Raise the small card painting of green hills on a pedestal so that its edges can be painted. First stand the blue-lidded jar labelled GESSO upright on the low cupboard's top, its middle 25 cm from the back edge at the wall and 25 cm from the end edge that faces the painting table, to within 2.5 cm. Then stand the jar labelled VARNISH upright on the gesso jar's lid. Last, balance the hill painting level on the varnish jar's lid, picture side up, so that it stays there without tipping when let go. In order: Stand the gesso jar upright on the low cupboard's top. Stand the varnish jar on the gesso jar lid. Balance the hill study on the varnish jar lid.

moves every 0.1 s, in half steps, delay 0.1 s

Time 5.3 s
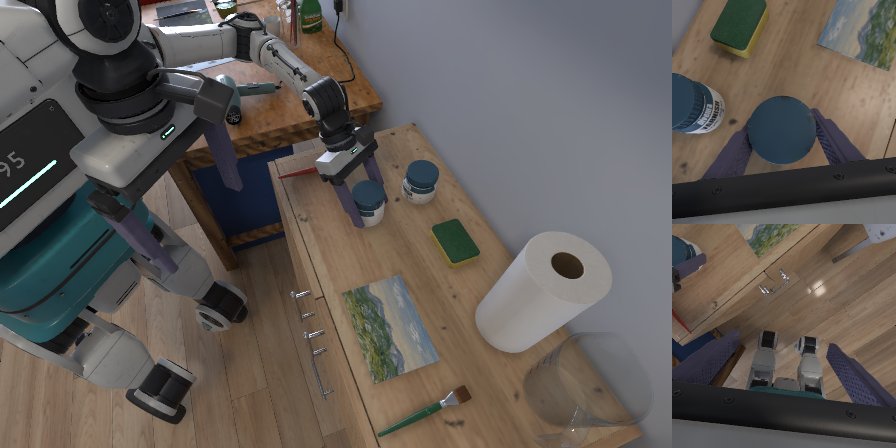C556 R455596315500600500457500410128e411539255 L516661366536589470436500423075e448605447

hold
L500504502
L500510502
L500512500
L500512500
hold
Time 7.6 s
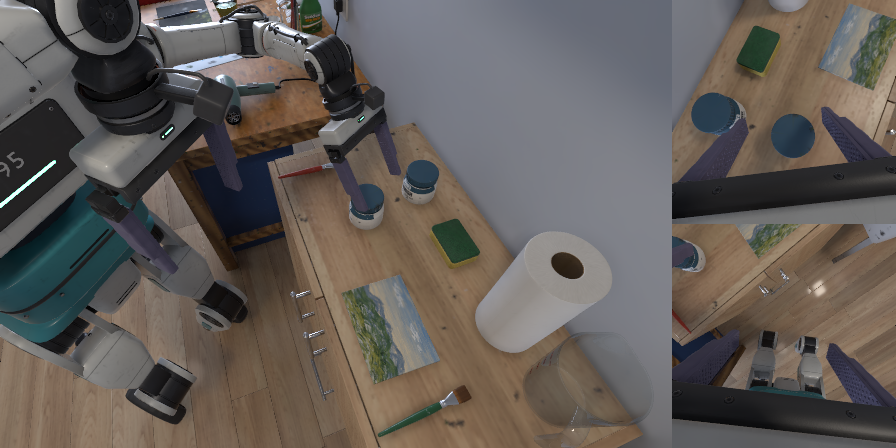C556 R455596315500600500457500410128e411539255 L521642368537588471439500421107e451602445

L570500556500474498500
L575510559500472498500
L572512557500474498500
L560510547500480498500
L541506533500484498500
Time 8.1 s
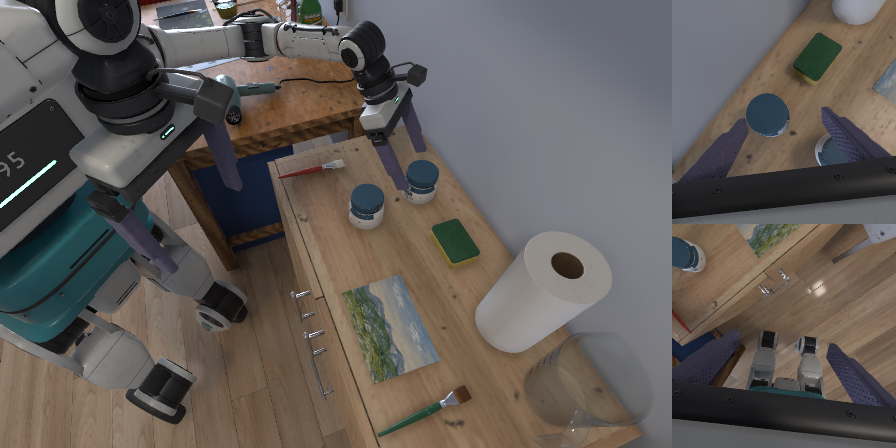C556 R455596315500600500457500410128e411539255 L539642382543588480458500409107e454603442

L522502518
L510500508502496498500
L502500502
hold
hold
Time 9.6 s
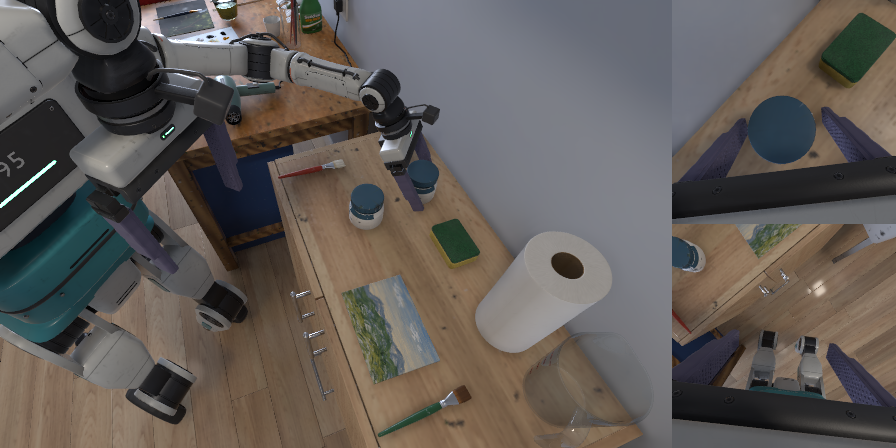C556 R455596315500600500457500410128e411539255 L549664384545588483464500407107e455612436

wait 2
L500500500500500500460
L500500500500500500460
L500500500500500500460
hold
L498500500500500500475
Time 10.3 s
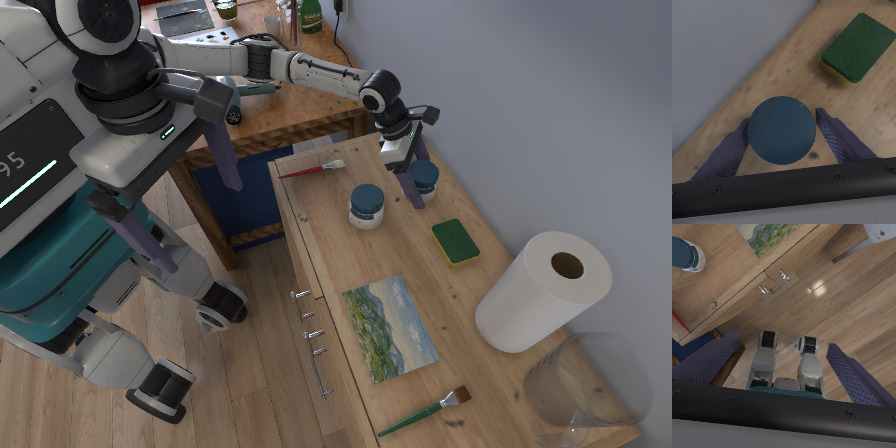C556 R455596315500600500457500410128e411539255 L549664384545588483464500407080e455612436

hold
L500500500
hold
L498494498
L495480497
L491456494e502480510
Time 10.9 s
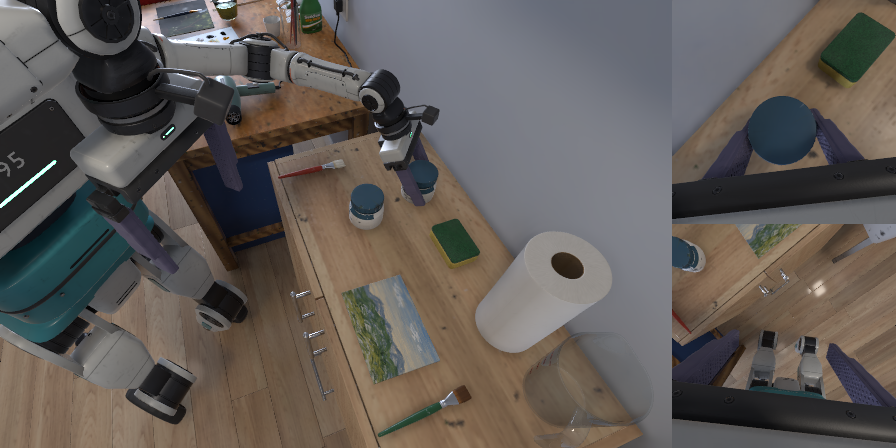C556 R455596315500600500457500410128e411540255 L548663384545588483464500407074e455612436

L484432491
L478416490
L473412487
L464424481
L450446473
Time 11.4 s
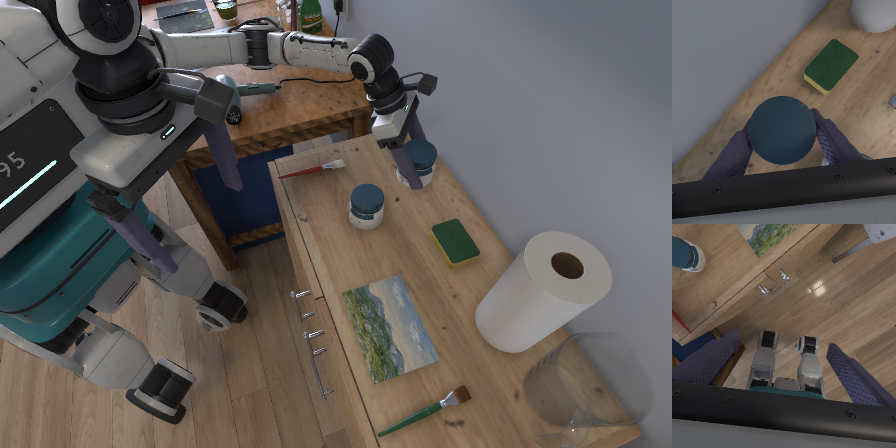C556 R455596315500600500457500410128e411540255 L542644381545588483464500407074e456606438

L434468464
L418486457
L418502455
L427514461
L448520471
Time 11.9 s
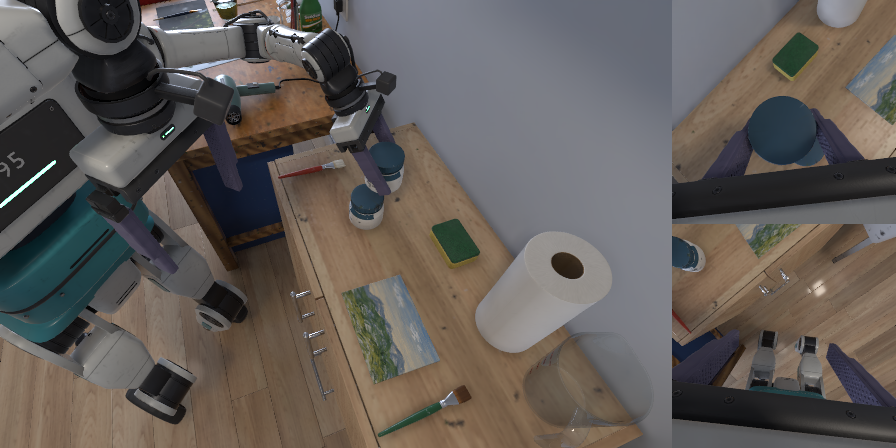C556 R455596315500600500457500410128e411540255 L523638370546587483464501407074e455604441

L470518483
L486512492
L495506497
hold
hold
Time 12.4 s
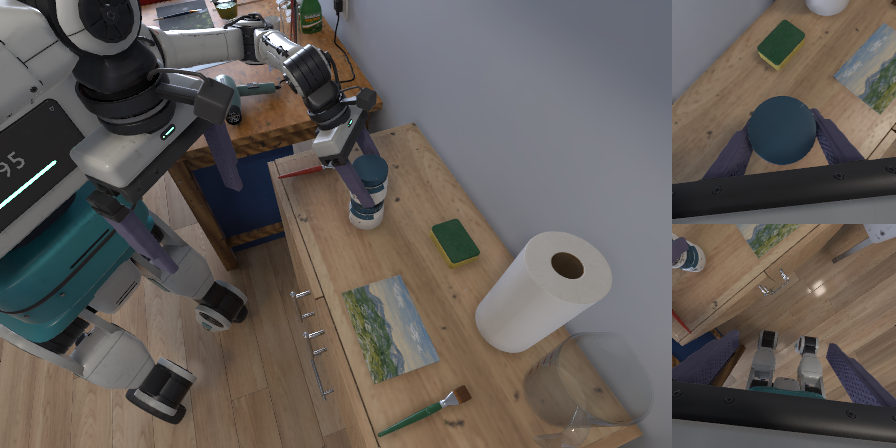C556 R455596315500600500457500410128e411540255 L517642367545588483464500407074e453605442

hold
L500504500
L500510500
L500514502
L500512502
hold
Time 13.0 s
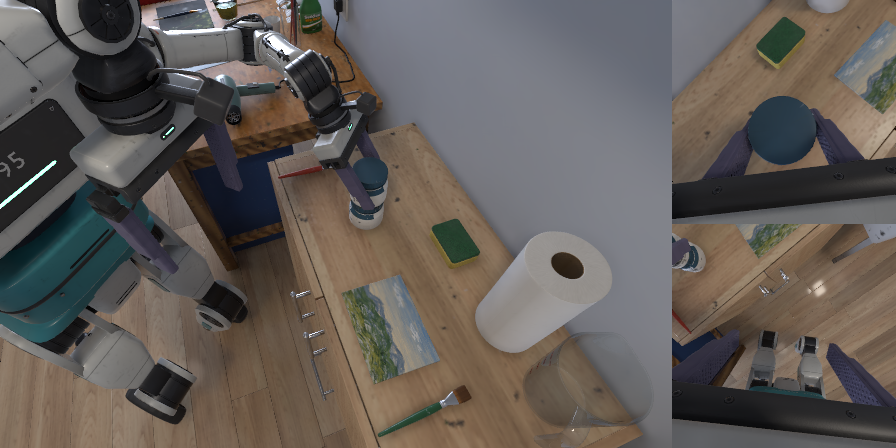C556 R455596315500600500457500410128e411540255 L517644367545588483464500407074e453605442

hold
hold
R500500500500500500480 L500500500500500500534
hold
hold
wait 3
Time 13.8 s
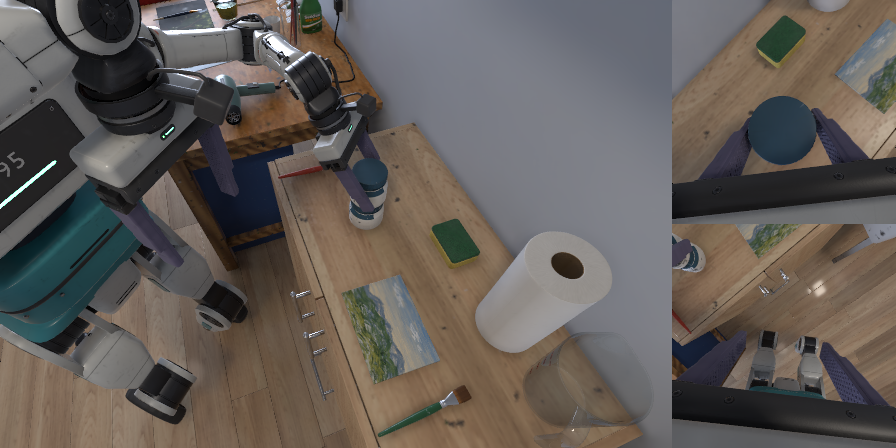C556 R455596315500600500457500410108e411540255 L517645367545588483464500407091e453605443

hold
hold
R508504498502500498500 L500492500
R520512498506502497500 L500476500
R542526498511504494500 L500450498
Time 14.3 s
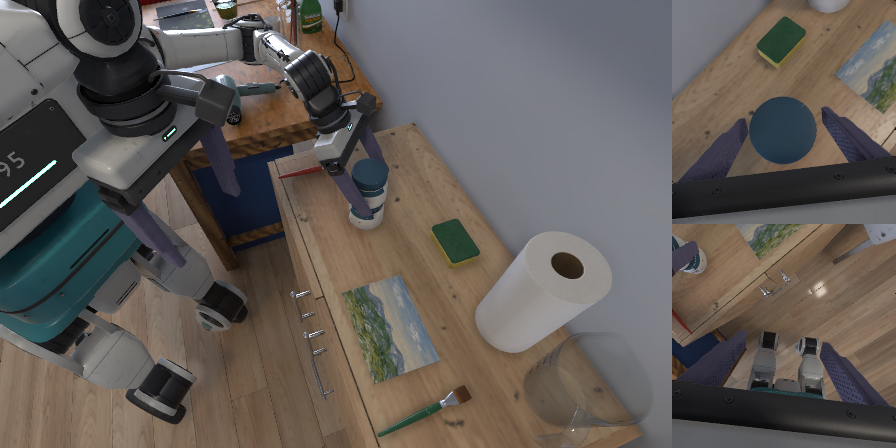C556 R456596315501600501457501410108e411540255 L517644367545588483464500407108e453605443

R567540497518508486500 L500420498
R583550498523510483500 L497408505
R591554497525508483500 L491410514
R595554496525508481500 L478424533
R595554496525510481500 L462444554
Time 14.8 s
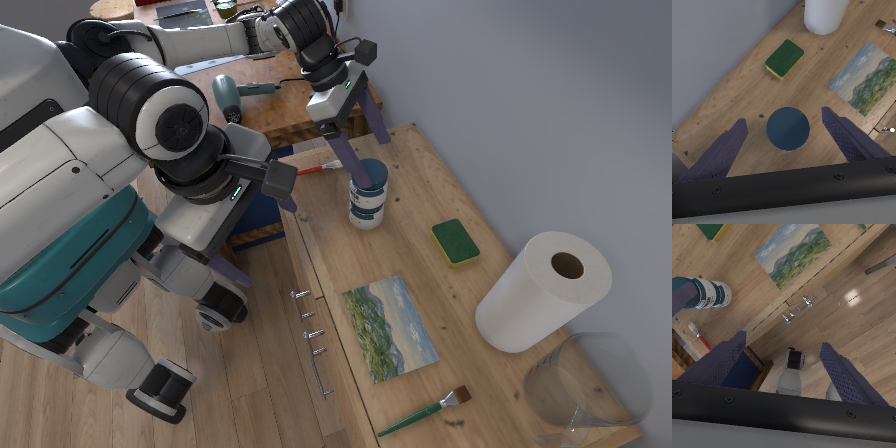C556 R476609315514597519453524415108e414550249 L516622369545588483464500407108e457601440

R585546498521510482500 L457462561
R571538498517508484500e508538490 L462474554
R560532496516506487500e507532493 L466482547
R558532497516506489500 L466482547e403374558
R569538497518508486500 L461476552e382360545
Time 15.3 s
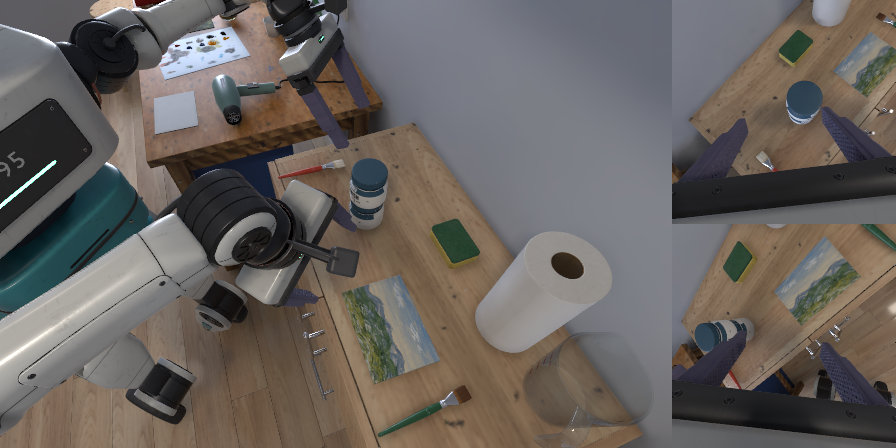C556 R497620314528589535451545425108e417563245 L505613384545588483464500407108e443584455

R581544497521508484500 L457472561e377390528
R585550496523510481500 L464478554e403438515
R583554496525510481500 L475486538e436472508
R571560496527510481500 L487494519
R556566497526512479500 L497498507500500502500
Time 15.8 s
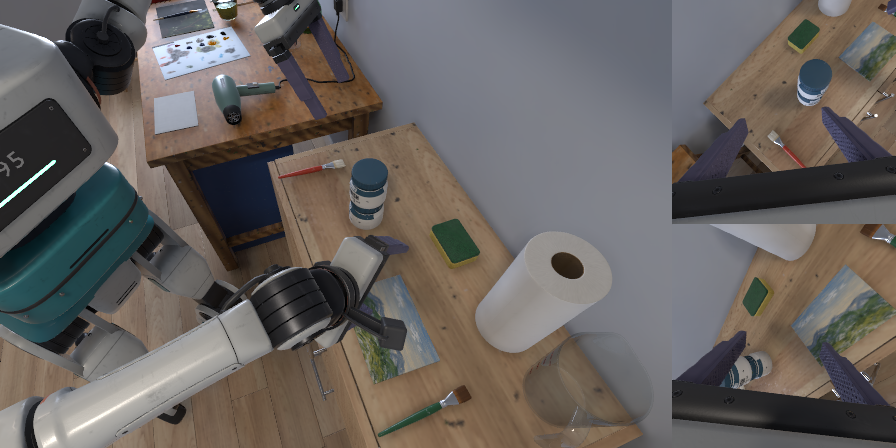C556 R518633313544575550454566441108e421580246 L496608396545587482464500407108e415560462

R544568498526512479500
R535564499525510481500
R524550497520508486500 L500500500
R516534497512506489500
R508516498507504495500
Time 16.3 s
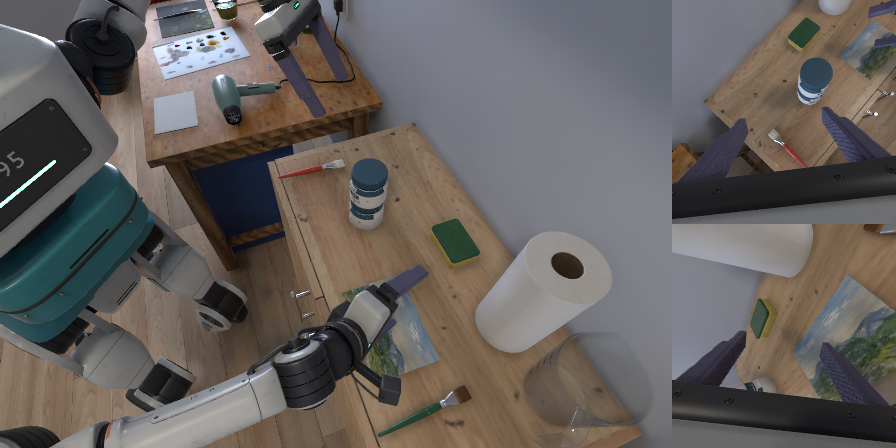C556 R528650312559555559461584461108e418602247 L496607397545588483464500407108e415560462

hold
R500500500
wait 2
R500504500
R500510500
R500512502
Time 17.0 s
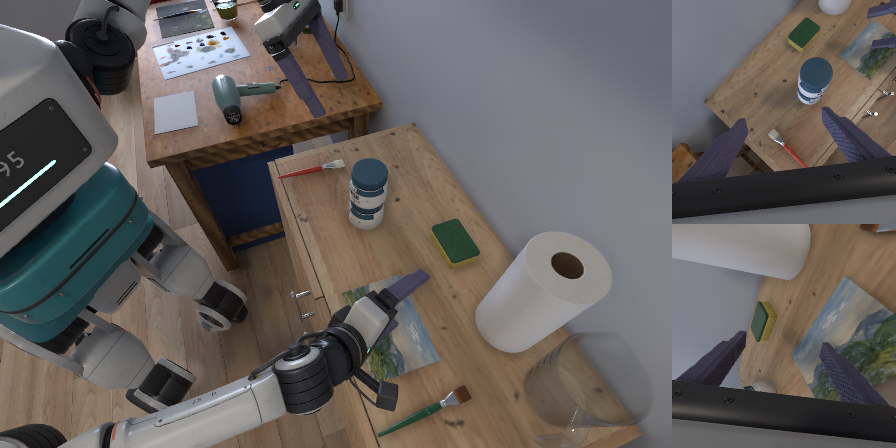C556 R528651312560553560462585463108e417605247 L496608397545588483464500407108e415560462

R500512502
R500510500
R500512500
R500516500
R500500500
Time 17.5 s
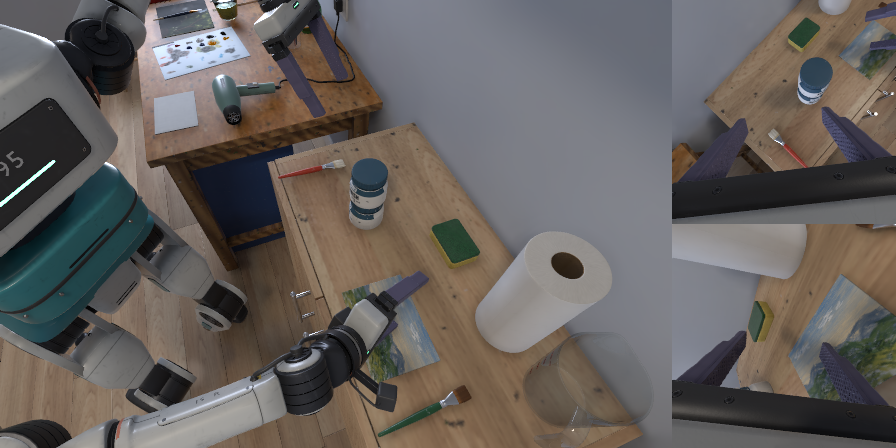C556 R528653312561553560462585463107e417607248 L496607397545588483464500407108e415560462

R500500500
hold
hold
hold
hold
R489502498
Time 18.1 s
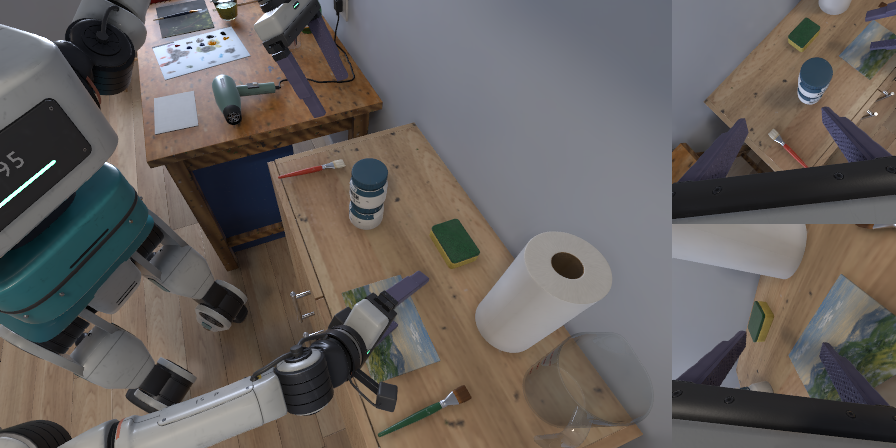C556 R528653312560553560462585463107e417606248 L496607397545588483464500407108e415560462

R475502497
R454502493
R435502492
R427502490
R429502491
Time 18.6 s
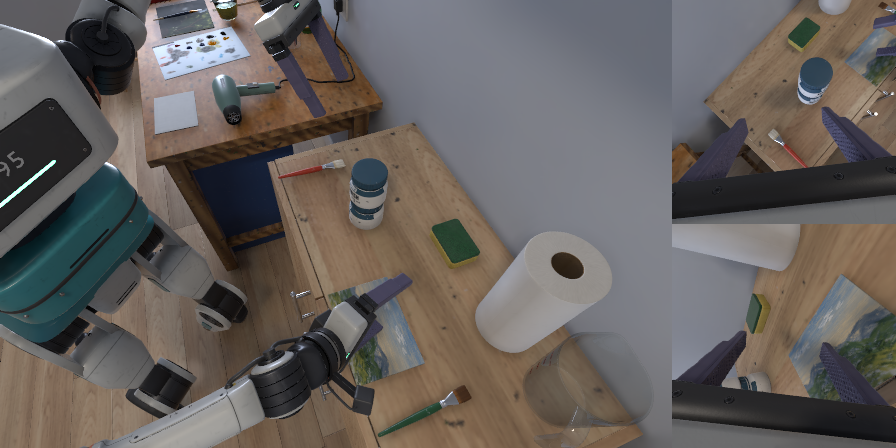C556 R519653311561553559462585463107e412605238 L496608397545588483464500407108e415560462

R444502495
R463500497
R482486500
R494472499
R500476500
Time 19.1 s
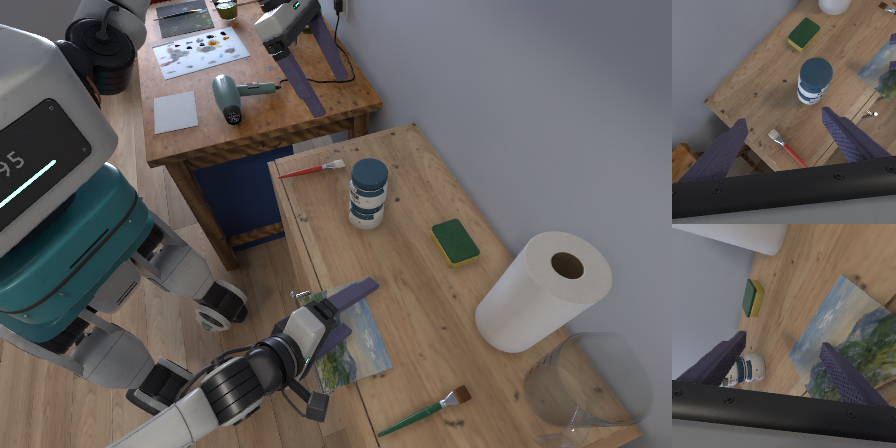C556 R507652309561553559462585463108e405600228 L496607397545588483464500407108e415560462

hold
R500498502
hold
R498500498500500500460
R490502490503502495460
R481508475506504491460
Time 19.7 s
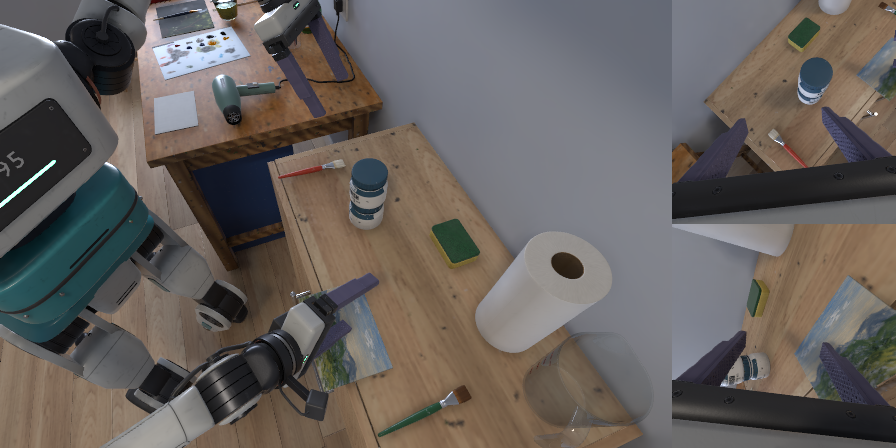C556 R507649309560553560462585463108e405598227 L496608397545588483464500407108e415560462

R463518456509508486460
R450522440515512481460
R440522432518512476474
R437524429519514474500
R437526429519514474500
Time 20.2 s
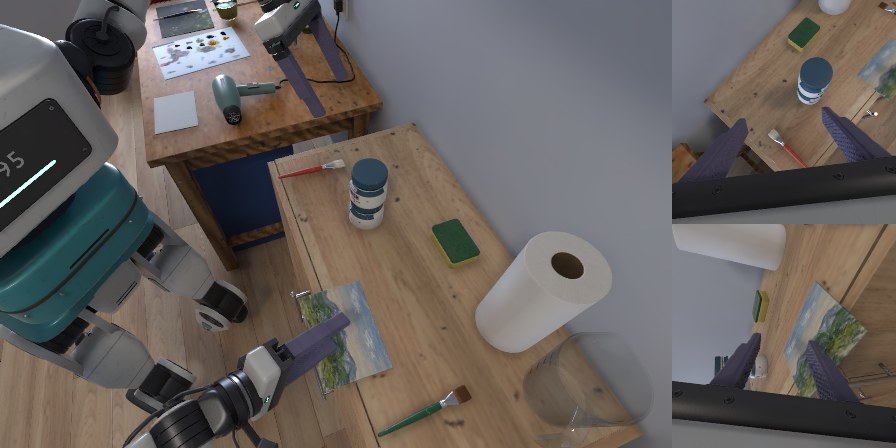C556 R496653296572536559473593475056e388605216 L496608397545588483464500407108e415560462

R440526434520514476500
R459532449520512476500
R485540464518512476500
R514540489513510481500
R536534505509508486500
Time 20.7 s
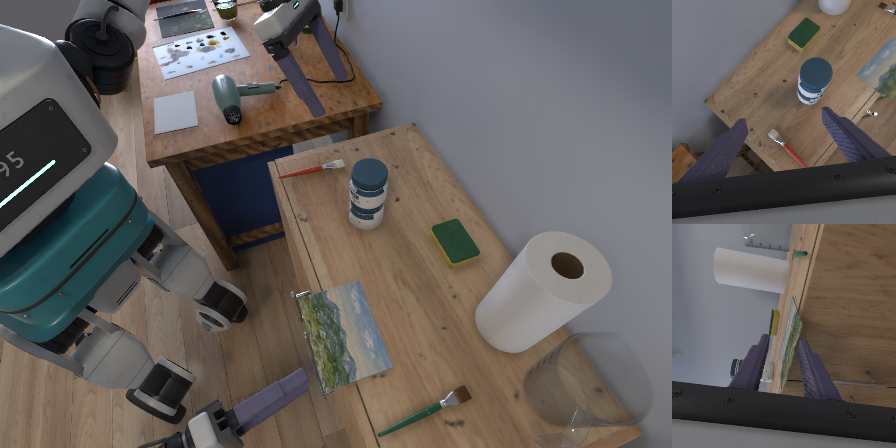C556 R484662280585508553494600495042e375613213 L496607397545588483464500407108e415560462

R548518515e544530536
R546506518502504498500e542512528
R537500511e528504519
R522502508
R511500504
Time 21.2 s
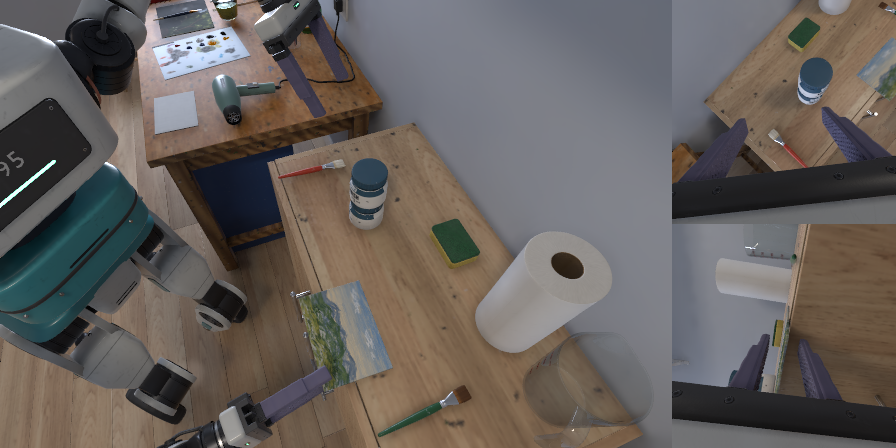C556 R494667283587499549501600500042e385620221 L496608397545588483464500407108e415560462

R504500501
hold
hold
R498500500500500500460
R500500500500500500460
R500500500500500500460
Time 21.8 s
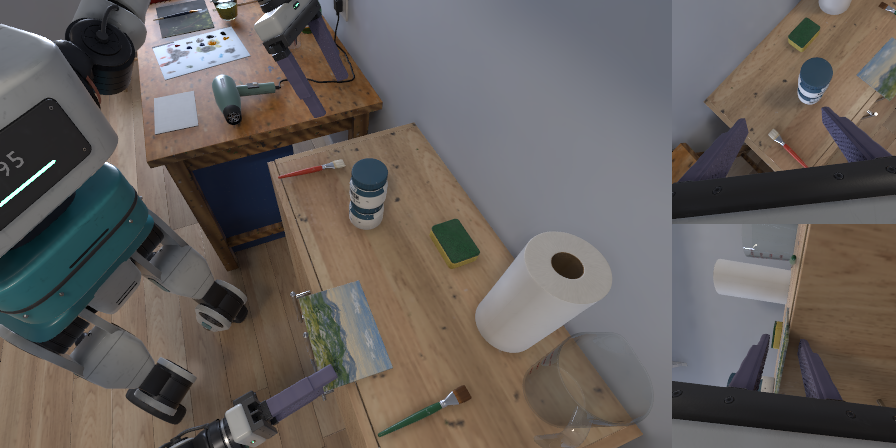C556 R496667284587500549500600500042e385620222 L496608397545588483464500407108e415560462

R500500500500500500466
hold
hold
R500498500
R500488500
R500474502
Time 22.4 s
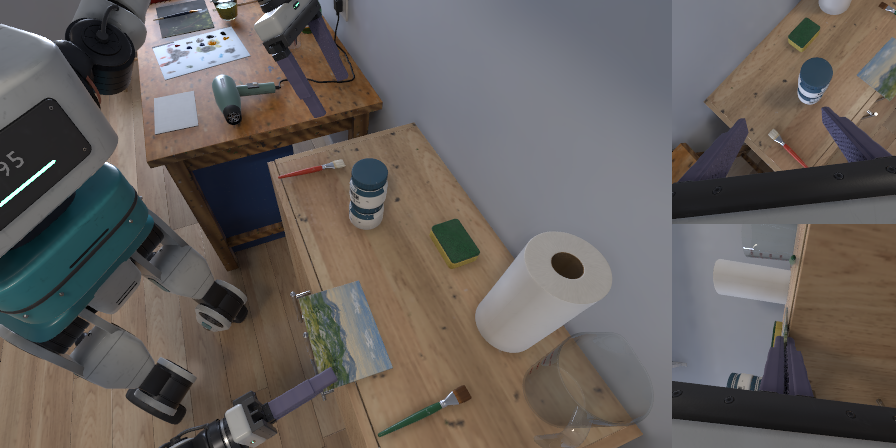C556 R496667284587500549500600499002e385620222 L496608397545588483464500407108e415560462

R506456511500498500500
R512438522500494500500
R522426541502490500500
R531418555502490500500
R535416566500488500500
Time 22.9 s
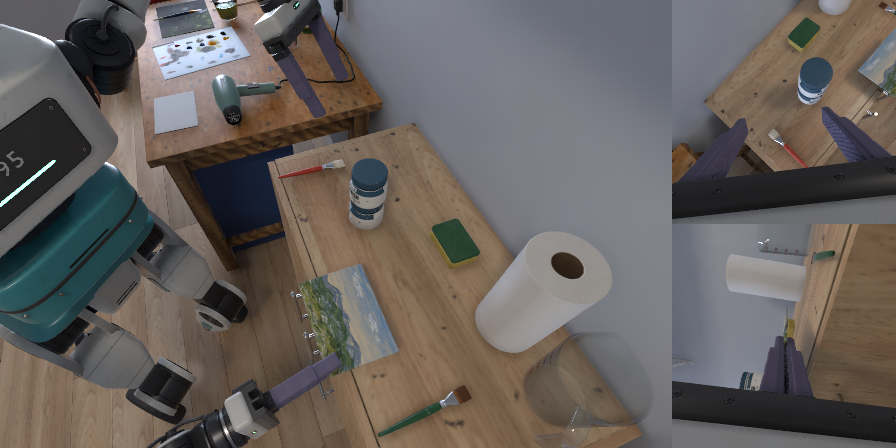C556 R498654289585500552500600500002e386615219 L496607397545588483464500407108e415560462

R535418566500486500500
R535418566502486500500
R536418568502488498500
R534426571500488498500e552460527
R529438576500488500500e554466534
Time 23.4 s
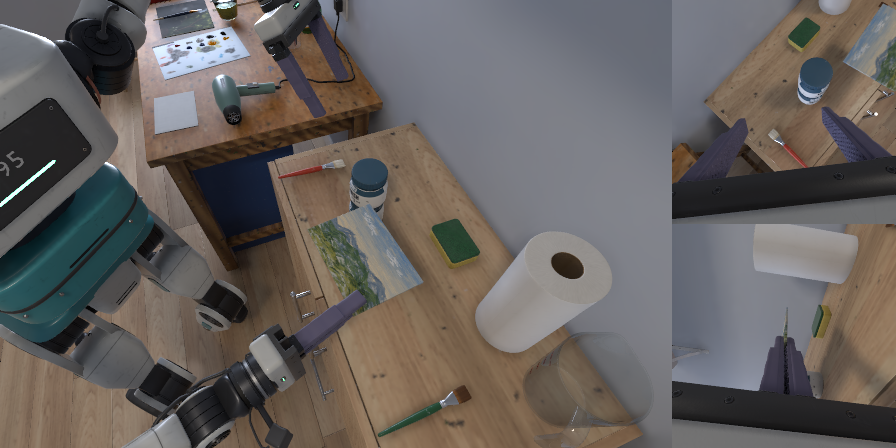C556 R508631307578500562500600500002e398607223 L496608397545588483464500407108e415560462

R523460587500490500500e549484543
R517482601500490500500e548504556
R515496607500490500500
R512504606500490500500
R508510592502492500500
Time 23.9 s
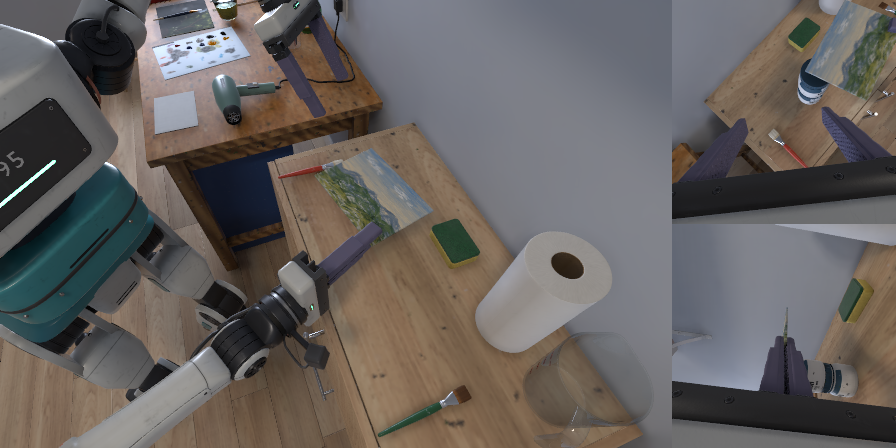C556 R514622333571500570500600499002e412603237 L496607397545588483464500407108e415560462

R506516572500494500500
R504518542500496500500
R501514518
R501508504
hold
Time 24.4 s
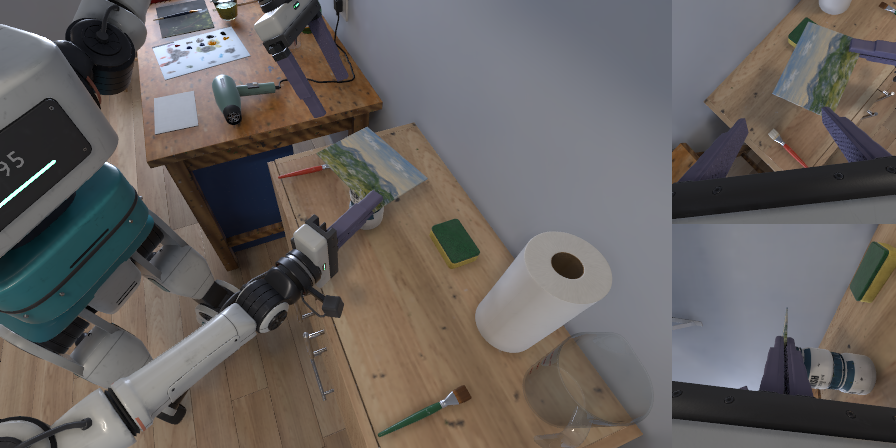C556 R516626349567500574501600500002e418605249 L496608397545588483464500407108e415560462

hold
hold
R500504498
R500508498
R500510500
R500512500
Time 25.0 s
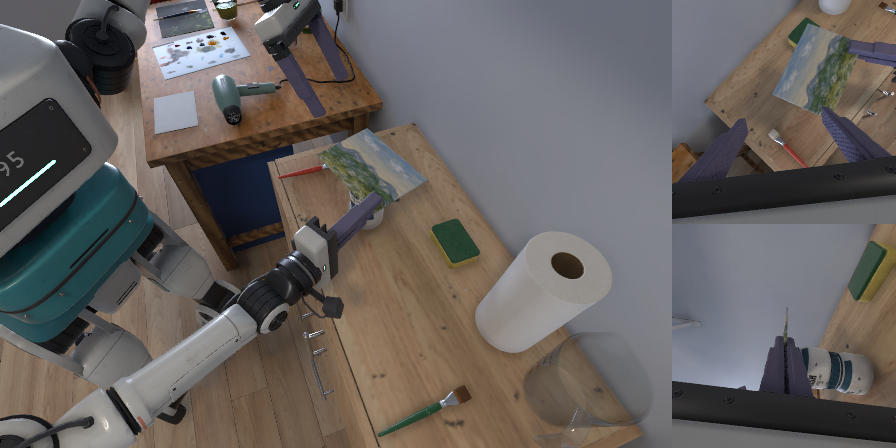C556 R516627349567500574501600500002e418605249 L496607397545588483464500407108e415560462

R500512500
R500508500
hold
hold
R500500500
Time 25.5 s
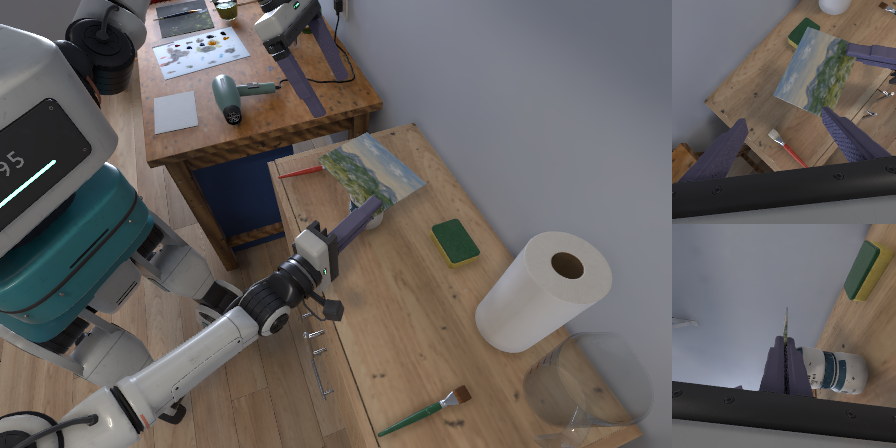C556 R516629349567500574501600500002e418606250 L496608397545588483464500407108e415560462

hold
R500500500500500500533
hold
hold
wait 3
R500500498
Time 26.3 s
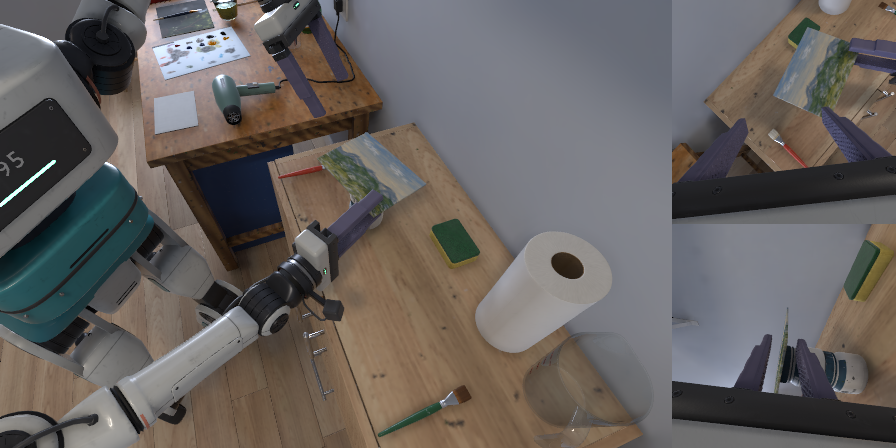C556 R516629349567500574501600500035e418606250 L496608397545588483464500407108e415560462

R494500489
R483500475
R471500455
R460500439
R456500431
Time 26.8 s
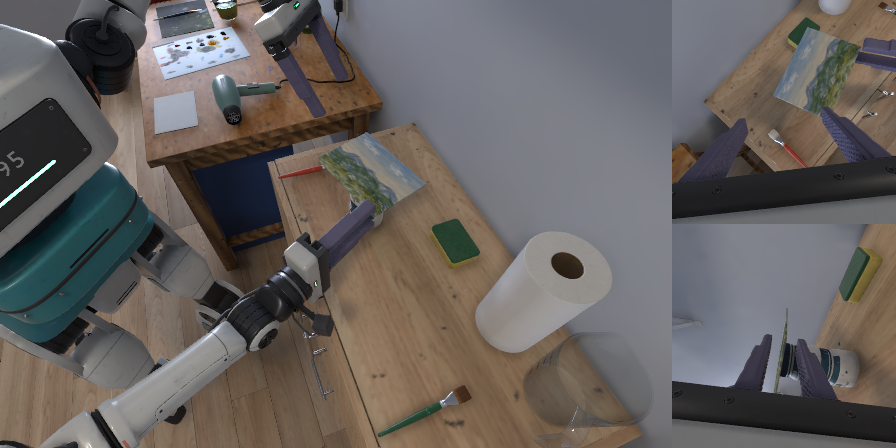C556 R511629342568500574500600500035e415606244 L496608397545588483464500407108e415560462

R457500435
R468500451
R480500469
R489500486
hold
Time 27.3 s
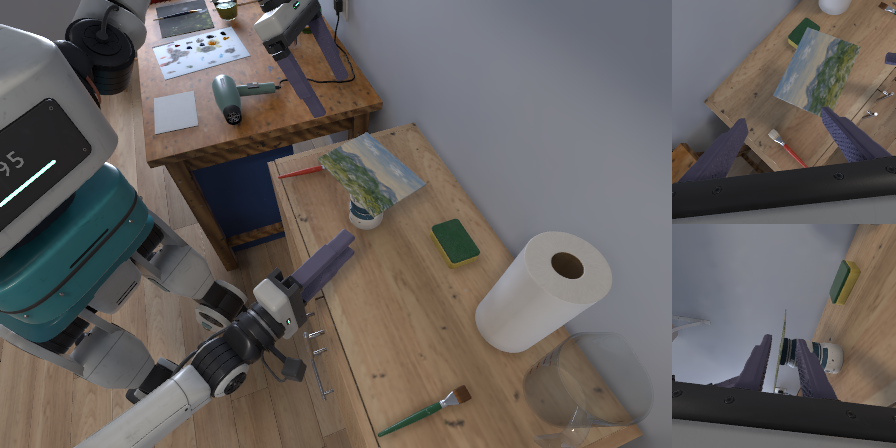C556 R503629328568500574500600500035e406604230 L496607397545588483464500407108e415560462

hold
hold
hold
hold
hold
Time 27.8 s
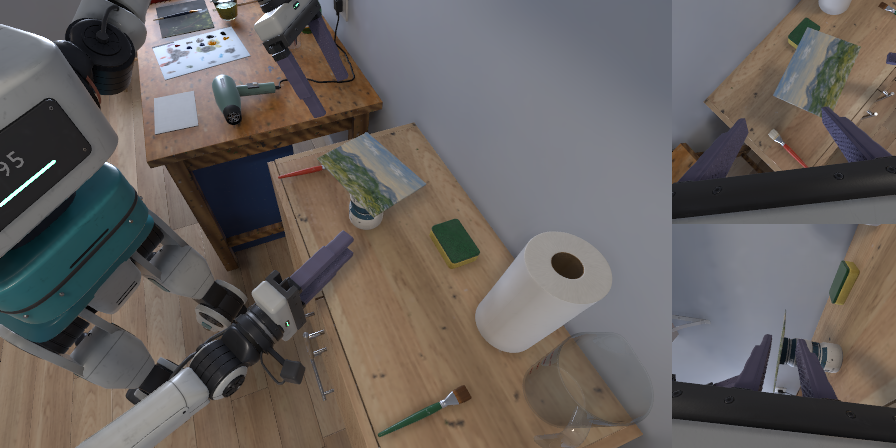C556 R502629328567500574501600500035e405604229 L496608397545588483464500407108e415560462

hold
hold
hold
hold
hold
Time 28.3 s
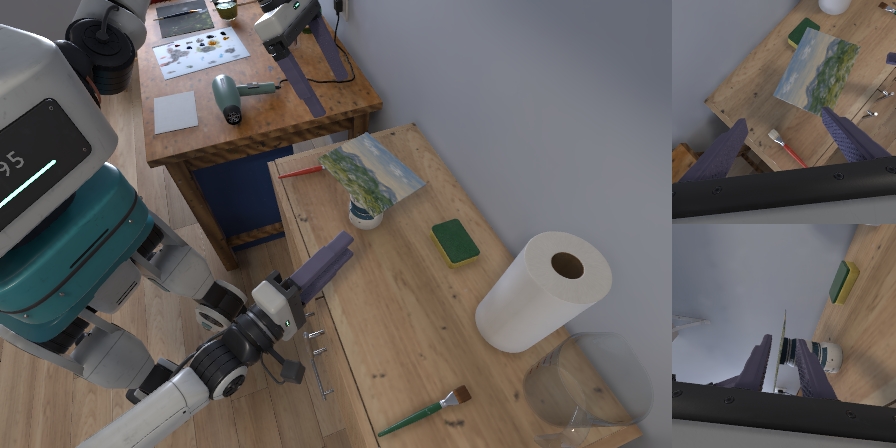C556 R502629328567500574501600500035e405604229 L496608397545588483464500407108e415560462

done
